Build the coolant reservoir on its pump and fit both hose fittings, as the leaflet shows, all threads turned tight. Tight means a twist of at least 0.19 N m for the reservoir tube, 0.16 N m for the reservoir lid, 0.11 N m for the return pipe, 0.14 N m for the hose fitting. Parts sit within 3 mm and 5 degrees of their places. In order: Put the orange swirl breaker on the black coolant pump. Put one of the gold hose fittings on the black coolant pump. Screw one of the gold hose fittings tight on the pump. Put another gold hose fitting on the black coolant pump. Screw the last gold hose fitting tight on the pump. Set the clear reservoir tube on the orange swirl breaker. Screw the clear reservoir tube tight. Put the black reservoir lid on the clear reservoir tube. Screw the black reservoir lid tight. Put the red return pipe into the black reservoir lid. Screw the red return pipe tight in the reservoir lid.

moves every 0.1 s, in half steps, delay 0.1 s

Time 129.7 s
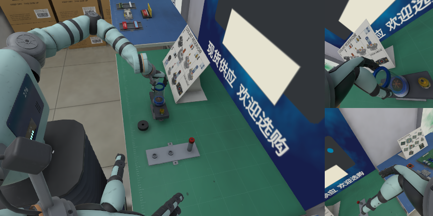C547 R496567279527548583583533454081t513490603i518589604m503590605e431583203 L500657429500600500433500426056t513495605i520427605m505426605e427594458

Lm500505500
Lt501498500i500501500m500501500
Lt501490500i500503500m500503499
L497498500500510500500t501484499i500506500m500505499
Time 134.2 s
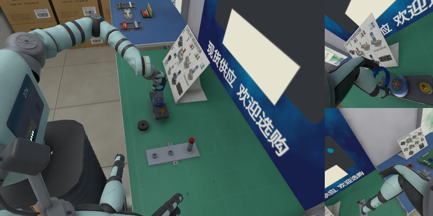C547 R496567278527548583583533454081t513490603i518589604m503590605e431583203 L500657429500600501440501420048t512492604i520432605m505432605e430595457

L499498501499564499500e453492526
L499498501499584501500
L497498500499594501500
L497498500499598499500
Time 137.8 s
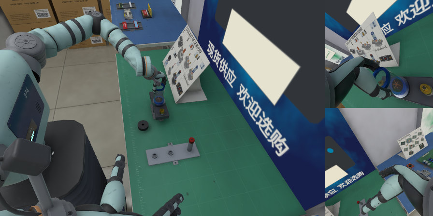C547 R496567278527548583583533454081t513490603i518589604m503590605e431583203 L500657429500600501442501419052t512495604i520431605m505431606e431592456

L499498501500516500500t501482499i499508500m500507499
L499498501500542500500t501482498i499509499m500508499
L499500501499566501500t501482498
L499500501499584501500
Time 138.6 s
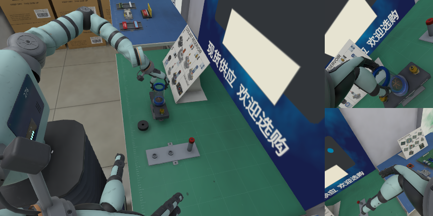C547 R496567279527548583583533454081t513490603i518589604m503590605e431583203 L500657429499600501401499486047t513491605i520431605m505432605e417589463

L496498501497586500500
L497498503497586500500
L497498503499586499500t500485498i499511499m500509498
L499498501499590499500
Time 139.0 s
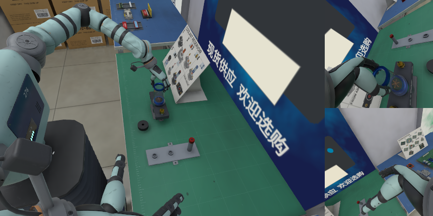C547 R496567278527548583583533454081t513490603i518589604m503590605e431583203 L500657429500600501410499543047t513490605i520430605m505431605e415588464

L497498500497592500500
L496498501499594501500
L497496503500590500500t500490499i500508500m500506499
L497496503500574500500t501498500i500502500m500502500
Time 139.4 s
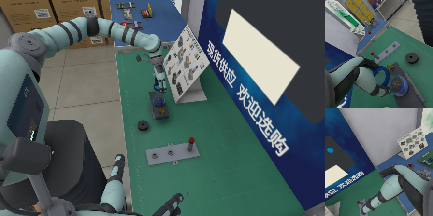C547 R496567278527548583583533454081t513490603i518589604m503590605e431583203 L500657429501600500466500594047t512490605i520430605m505431605e424597460

L497496503500546500500t501501500i500499500m501500500
L496496501500500500500t501502500i500499500m500499500
L496498501500456500500t500502500i500499500m500499500e470488521
L494498503500424500500t500503500i500498500m500498500
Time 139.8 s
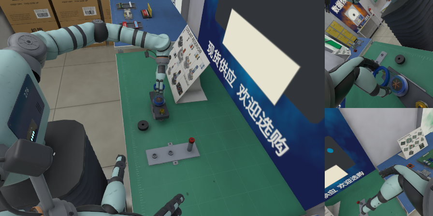C547 R497567278527548583583533454081t513490603i518589604m503590605e431583203 L500657429501600499497501600051t513491605i520428605m505429605e430600456

L497498503500406500500t500506500i500495500m500495500
L499498501500402500500i500494500m500495500
L500498500500404500500i500496500
L499496499500408497500i500501500m500499500
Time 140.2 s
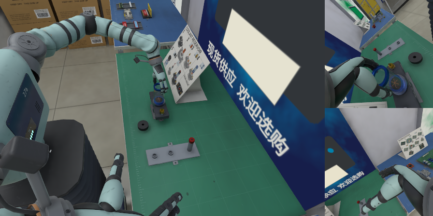C547 R496567279527548583583533454081t513490603i518589604m503590605e431583203 L500657429500600501438499578060t513496605i520423605m505424605e419594463

L496496496500414497500i500502500m500501500
L494496494499418499500
L497496494499418499500
L500496497500412497500
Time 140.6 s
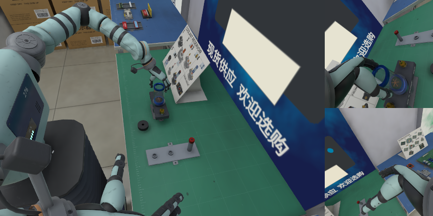C547 R496567279527548583583533454081t513490603i518589604m503590605e431583203 L499657429499600501403498523062t513498605i520423605m505423605e415586464

L500496500500406497500
L500496500500402497500e547514479
L500496497501402499500
L500496497503410500500t500495500i500505500m500505500
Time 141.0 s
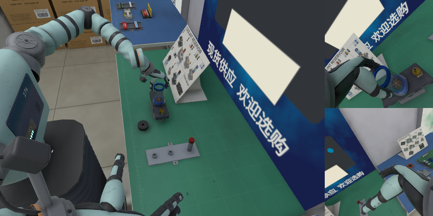C547 R496567279527548583583533454081t513490603i518589604m503590605e431582203 L500657429500600500411499455062t513498605i520423605m505424605e421589462

L497496497503424500500e560500464
L496496499503448500500i500505500m500505500
L497498500503476500500t500501500i500505500m500505500
L497498500t501499500i500501500m500501500
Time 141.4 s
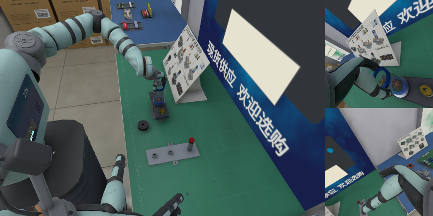C547 R496567278527548583583533454081t513490603i518589604m503590605e431583203 L500657429500600500445500416055t512495605i520428605m505428605e433590455

L497498500t501494500i500501500m500502499
Lt501488500i500503500m500503499
Lt501482499i499507500m500506499
hold
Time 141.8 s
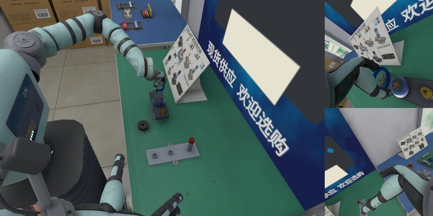C547 R496567279527548583583533454081t513490603i518589604m503590605e431583203 L500657429500600501451501413051t512494605i520431605m505431605e434590454

L499498501500504500500t501482498i499508499m500508499
L499498501499528501500
L499498501499554501500
L497498503497576500500
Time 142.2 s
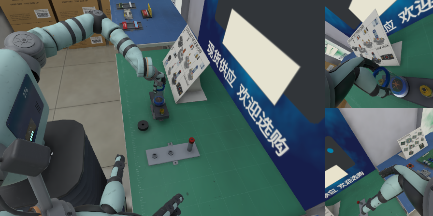C547 R496567278527548583583533454081t513490603i518589604m503590605e431583203 L500657429500600501443501418048t512492605i520432605m505432605e432590456

L497500503497590500500
L496498501499596499500
L496498501499596499500e453478521
L496500501497592500500
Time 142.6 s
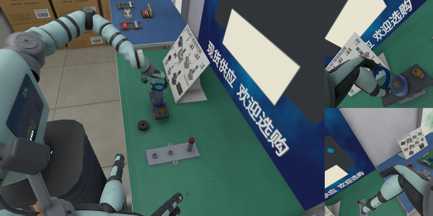C547 R496567279527548583583533454081t513490603i518589604m503590605e431583203 L500657429500600501405500468048t513492605i520431605m505432605e420589462

L496500501497588500500
L496498501497582500500
L497498503499580499500e500516500
L497498503500582500500
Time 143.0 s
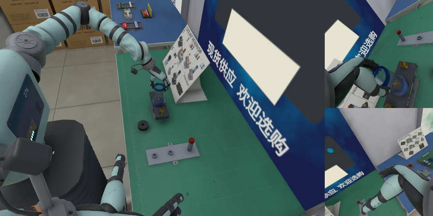C547 R496567278527548583583533454081t513490603i518589604m503590605e431583203 L500657429500600501406500534048t513491605i520430605m505431605e416585464

L496498501499590501500t499485498i499510499
L496498501497596500500
L499498501497596500500
L497498503497590500500t500492499i500507500m501506499
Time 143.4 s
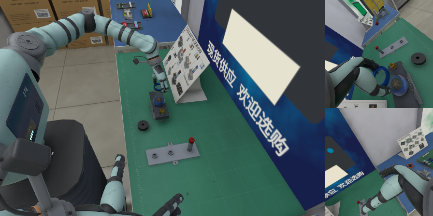C547 R496567278527548583583533454081t513490603i518589604m503590605e431583203 L500657429501600501447500585047t513490605i520430605m505430605e420594462

L496496501500576500500t500499500i500501500m500501500
L496496501500544500500t501501500i500499500m500499500
L497496503500496500500t501502500i500498500m500499500
L496498501501452501500t500502500i500498500m500499500
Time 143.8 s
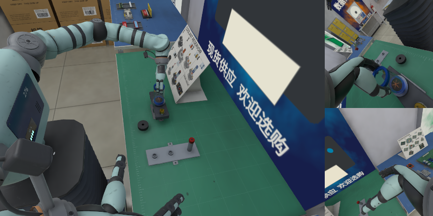C547 R497567278527548583583533454081t513490603i518589604m503590605e431583203 L500657429501600499497501600050t512491604i520428605m505429605e431599455

L496498501501422501500t500503500i500498500m500498500
L496498501500408500500t500506500i499495500m500495500
L499496501501402499500t500505500m500494500e444456529
L499498501501404499500i500497500m501496500
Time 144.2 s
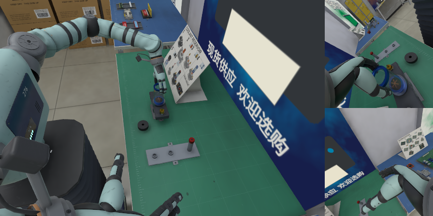C547 R496567279527548583583533454081t513490603i518589604m503590605e431583203 L500657429500600501449499586056t513494605i520425605m505426605e420596462

L499496499499412499500i500501500m501500500
L497496494497416497500
L496496496499418499500e496494501
L497496497500418497500
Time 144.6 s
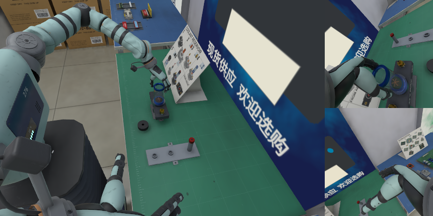C547 R496567279527548583583533454081t513490603i518589604m503590605e431582203 L500657429499600501406499534062t513498605i520423605m506423605e415586464

L500496500500412497500
L501496499501406499500
L499496499503404500500
L499496499503404500500t500499500
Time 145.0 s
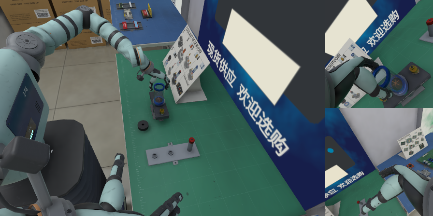C547 R496567279527548583583533454081t513490603i518589604m503590605e431582203 L500657429500600500403500477062t513498604i520424605m506424605e419590463

L499496499503412500500t500495500i500505500m500505500
L499496499503426500500
L497498500503450500500t500495500i500505500m500505500
L497498500501478501500t501500500i500505500m500505500
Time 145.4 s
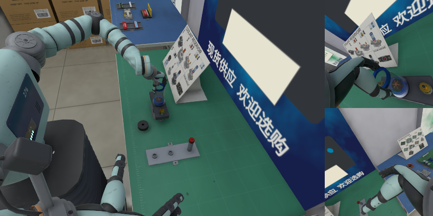C547 R496567278527548583583533454081t513490603i518589604m503590605e431582203 L500657429500600500444500417055t512495604i520427605m506427605e431592456

Lt501498500i500501500m500501500
L497498500501500501500t501494500i500502500m500502499
Lt501487500i500504500m500504499
Lt501482499i500506500m499506499
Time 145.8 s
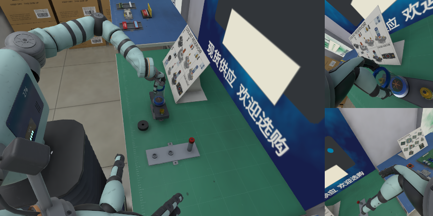C547 R496567279527548583583533454081t513490603i518589604m503590605e431583203 L500657429500600501452501412051t512494604i520431605m506430605e433592455

L499498501500516500500
L499498501500544500500t502482498i499509499m500507499
L497498503499568501500m500508499
L497498503497586500500
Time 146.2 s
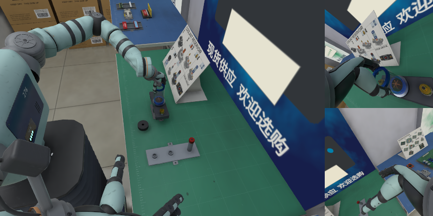C547 R496567278527548584583533454081t513490603i518589604m503590605e431583203 L500657428500600501440501420047t512491605i520431606m505432605e430593457

L499498501499596499500e437486533
L497498500499598499500
L497498500497596500500
L496500501497594500500
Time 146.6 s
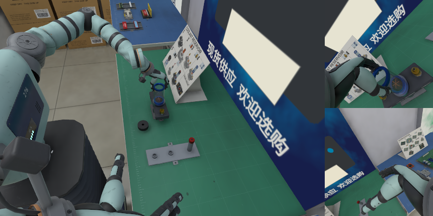C547 R496567279527548583583533454081t513490603i518589604m503590605e431583203 L500657429500600501403500477047t513491605i519431605m505432605e418590463

L496500501499590499500t499484498
L497498503499586499500
L497498503500586500500e510534496
L497498503499592499500
